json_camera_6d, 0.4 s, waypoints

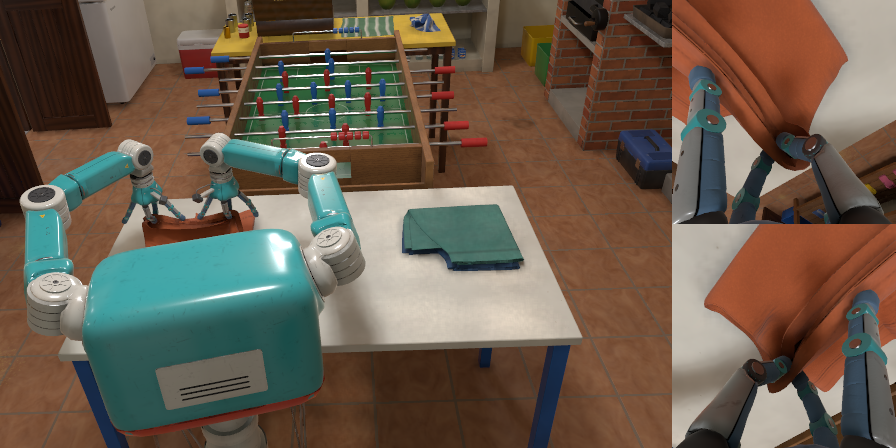R -301 -25 1734, 4 79 61, -4 -61 79, 1, tips 0 0 122, 81 0 120, 0 15 122, -75 0 122. L -513 -12 1738, 5 79 61, 3 61 -79, 0, tips 0 0 121, 81 0 120, 0 -14 123, -83 0 119. Base. Camera 1055, -5 -83 -56
{"right": {"position": [-0.301, -0.025, 1.734], "rotation": [-0.998, 0.055, -0.006, -0.038, -0.612, 0.790], "gripper": 0.001, "thumb": [0.000, 0.000, 0.122], "index": [0.081, 0.000, 0.120], "middle": [0.000, 0.015, 0.122], "ring": [-0.075, 0.000, 0.122]}, "left": {"position": [-0.513, -0.012, 1.738], "rotation": [0.998, -0.057, -0.007, 0.029, 0.606, -0.795], "gripper": 0.000, "thumb": [0.000, 0.000, 0.121], "index": [0.081, 0.000, 0.120], "middle": [0.000, -0.014, 0.123], "ring": [-0.083, 0.000, 0.119]}, "base": [0.000, 0.000, 0.000]}

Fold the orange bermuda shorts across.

{"right": {"position": [-0.301, -0.014, 1.776], "rotation": [-0.998, 0.059, -0.003, -0.041, -0.650, 0.759], "gripper": 0.000, "thumb": [0.000, 0.030, 0.091], "index": [0.085, 0.000, 0.117], "middle": [0.000, -0.028, 0.079], "ring": [-0.076, 0.000, 0.122]}, "left": {"position": [-0.512, -0.001, 1.780], "rotation": [0.998, -0.057, -0.004, 0.034, 0.644, -0.764], "gripper": 0.000, "thumb": [0.000, -0.029, 0.092], "index": [0.084, 0.000, 0.118], "middle": [0.000, 0.030, 0.077], "ring": [-0.085, 0.000, 0.117]}, "base": [0.000, 0.000, 0.000]}
